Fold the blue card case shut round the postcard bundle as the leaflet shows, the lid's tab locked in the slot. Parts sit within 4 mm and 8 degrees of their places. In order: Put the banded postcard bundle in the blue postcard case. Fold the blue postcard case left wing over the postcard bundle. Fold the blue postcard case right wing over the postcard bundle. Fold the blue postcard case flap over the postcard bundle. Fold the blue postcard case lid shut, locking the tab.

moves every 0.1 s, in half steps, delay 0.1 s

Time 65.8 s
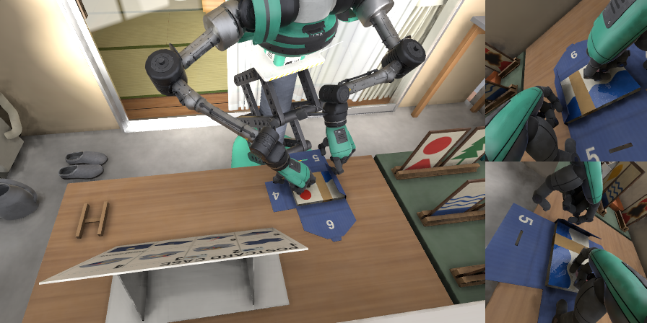C552 R541671357498600500599502487030t516516607i516579608m506544574r490540566l479539560e451608404 L571668375502599511478490597030t516484607i516422607m506456574r490460566l478461560e635618445

L513518499500560508500e543500528
Ri500501503 L513516497499560504500e531504525
L513516495500562502500
Ri500500502 L513518495500558500500i500499500
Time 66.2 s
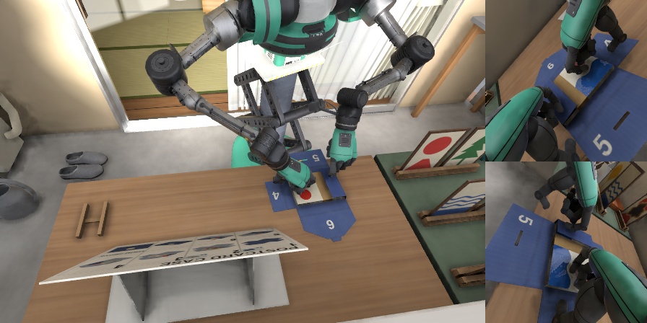C552 R541671357498600500599502487030t516516607i516579608m506544574r490540566l479539560e451608404 L573670375503599510522490597029t516484607i516423608m506456574r490460566l478461560e642618450

L511512494500534500500
L505508497502512500500
hold
Ri500499502
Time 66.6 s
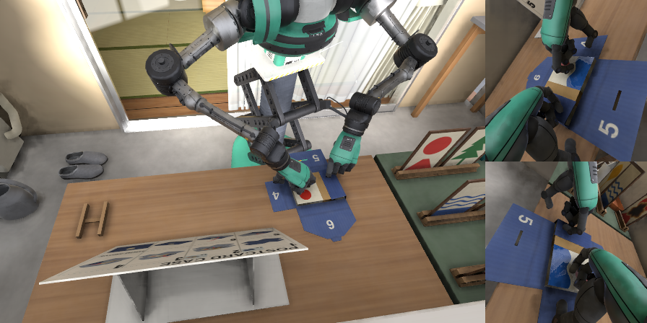C552 R541671357498600500599502487030t516516607i516579608m506544574r490540566l479539560e451608404 L575672374505600509543490590029t516484607i516423607m506456574r490460566l478461560e643617451

R496514501
R489504502500504502500 Li499498501
R480494500496510499500
R460488494491518496500i500498501 Li499497502
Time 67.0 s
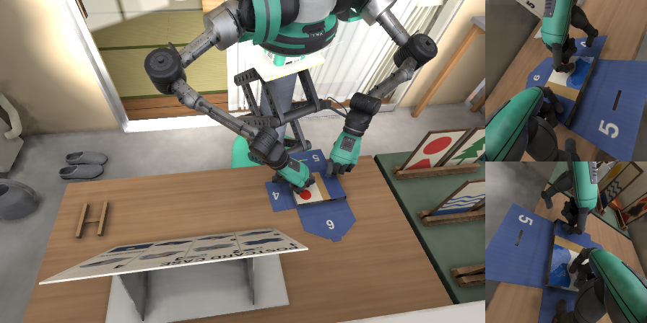C552 R540671357499600499599501485030t516516607i516579609m506544574r490540566l479539560e450607405 L574672374504600509543490590029t516484607i516423607m506456574r490460566l478461560e643617451

R445486488487522493500i500499499
R439504489488524491500i500500498
R447522491490522492500 Li499496502
R465532492493518494500
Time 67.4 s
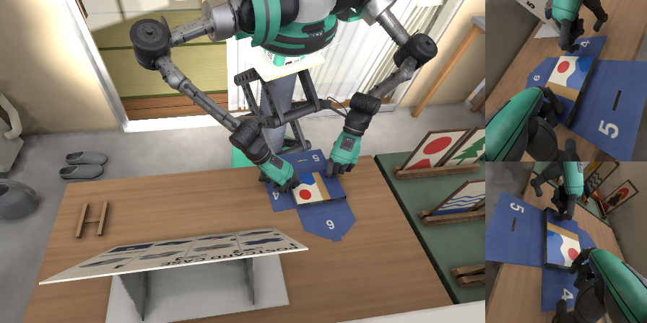C552 R529670355503600491595494469030t516516607i516578608m506544574r490540566l479539560e443591409 L574672374504600509543490590029t516484607i516423607m506456574r490460566l478461560e643617451

R482530496495512495500
R494524499497506497500
R498516502496504499500
R500510502 Li499496502
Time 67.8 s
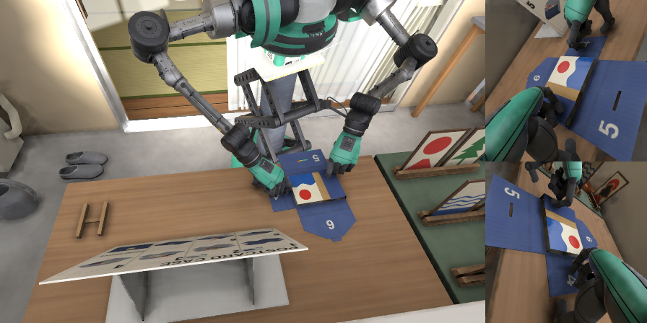C552 R526675354505599487592490462030t516516607i516578608m506544574r490540566l479539560e442587410 L574672374504600509543490590029t516484607i516423607m506456574r490460566l478461560e643617451

hold
R500506500
hold
R502506500t501499501 Li499496501
R506504501t501498501
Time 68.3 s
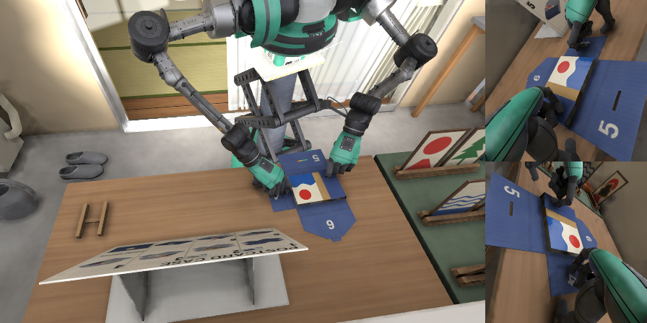C552 R526675354505599486592490461029t515517607i516578608m506544574r490540566l479539560e442587410 L574672374504600509543490590029t516484607i516423608m506456574r490460566l478461560e643617451

R512502503
R514502503
R510502502
R504498499t501500500 Li499496502
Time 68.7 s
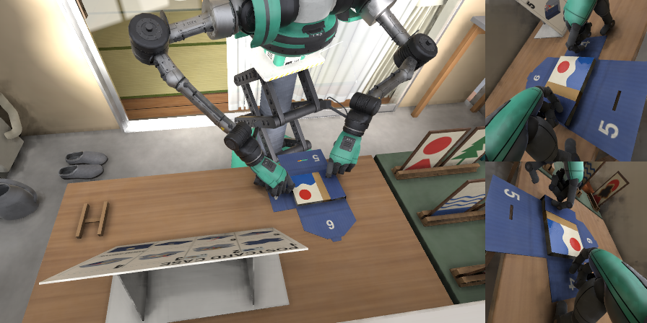C552 R527675354505599486592490461031t516515607i516578608m506544574r490540566l479539560e443588410 L574672374504600509543490590029t516484607i516422607m506456574r490460566l478461560e643617451

R500492498
R495494497t501501499
R490502498
R492510498
